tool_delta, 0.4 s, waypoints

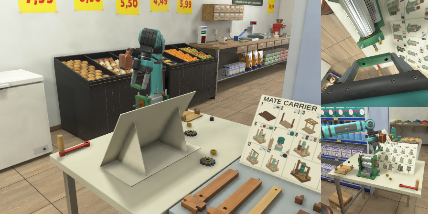R -106 315 1298, -23 96 -17, 58 0 -81, 92. Base. Camera 1401, 0 31 95, 100 0 0

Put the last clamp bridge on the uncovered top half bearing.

R638474478495500482490 B500500500
